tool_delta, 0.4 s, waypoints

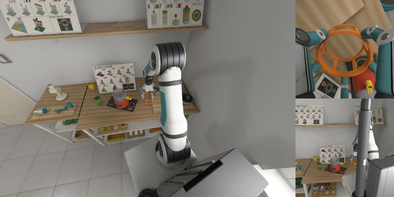R 8 719 615, 0 100 0, -99 0 -14, 106, tips 0 -62 146, 58 -20 146, 35 49 146, -36 49 146, -58 -19 146. Base. Camera 1647, 0 78 62, 100 0 0

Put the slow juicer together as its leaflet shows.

R469633415500500516485t500515499i474509496m486479496r515480497l525508496 B500500500
